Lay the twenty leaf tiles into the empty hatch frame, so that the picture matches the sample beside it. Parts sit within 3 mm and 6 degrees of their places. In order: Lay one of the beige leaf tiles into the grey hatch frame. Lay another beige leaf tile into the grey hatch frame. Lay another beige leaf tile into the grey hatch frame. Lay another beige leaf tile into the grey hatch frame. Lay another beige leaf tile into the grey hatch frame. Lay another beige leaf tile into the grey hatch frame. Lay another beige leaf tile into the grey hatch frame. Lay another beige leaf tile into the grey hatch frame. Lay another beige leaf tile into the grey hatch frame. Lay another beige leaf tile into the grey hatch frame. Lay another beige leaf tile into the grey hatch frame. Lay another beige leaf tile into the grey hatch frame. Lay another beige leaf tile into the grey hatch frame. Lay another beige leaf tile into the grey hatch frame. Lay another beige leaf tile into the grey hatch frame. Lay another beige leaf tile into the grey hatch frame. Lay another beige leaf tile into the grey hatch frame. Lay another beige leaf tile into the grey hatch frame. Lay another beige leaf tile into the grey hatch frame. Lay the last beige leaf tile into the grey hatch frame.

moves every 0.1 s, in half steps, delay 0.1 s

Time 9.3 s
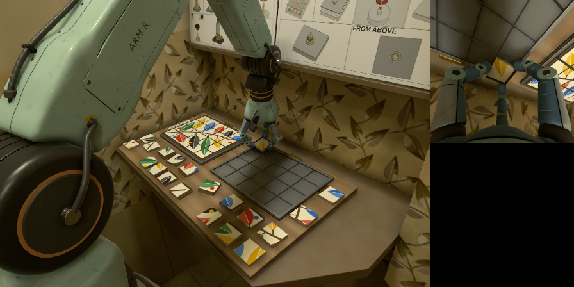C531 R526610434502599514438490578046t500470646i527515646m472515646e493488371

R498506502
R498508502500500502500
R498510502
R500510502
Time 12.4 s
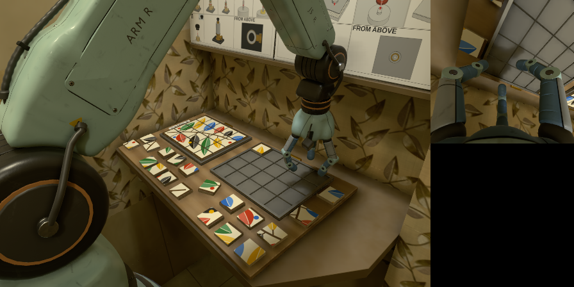C531 R551606394499600504439496579056t500464647i532518647m469518647e504481355

R542518437494500498500
R525520462
R513518481
R504514494
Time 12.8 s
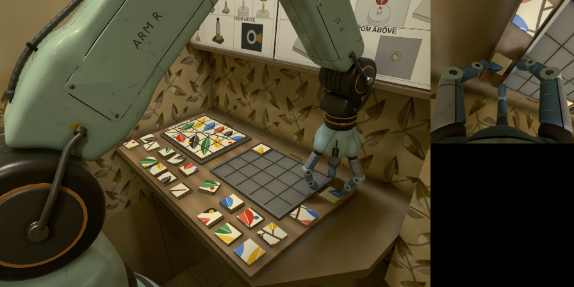C531 R559610383499600501439499579056t500464647i532518647m469518647e510483350

R500510498
R500506500
hold
hold
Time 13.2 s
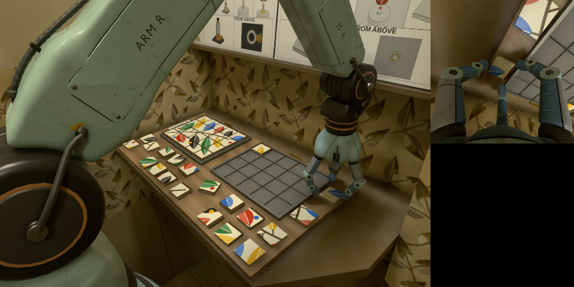C531 R559612382500600501439499579056t500464647i532518647m469518647e511484351

hold
R500508500
R500518500
R500520502
R500518500
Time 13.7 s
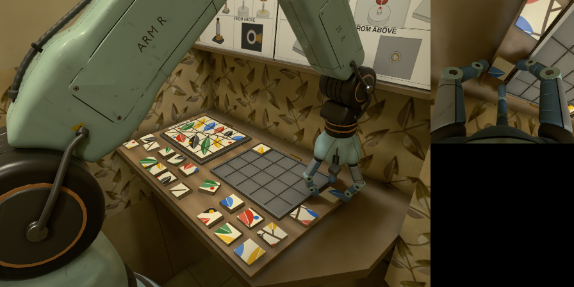C531 R559614382500600501439499579056t500464647i532518647m469518647e512485351

R500512500500502500500
R500508500
Rm499501500
hold
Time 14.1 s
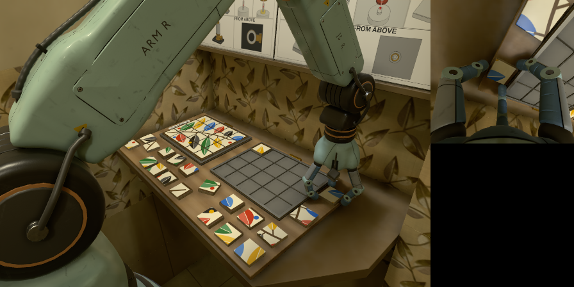C531 R559616382500600501440499580056t500464647i532518646m469518646e513487352

hold
Rt500511500i490495501m509495501
Rt500504499i497499500m503498500
Rt500507497i490495497m510495497
Rt500511496i482491494m516491494
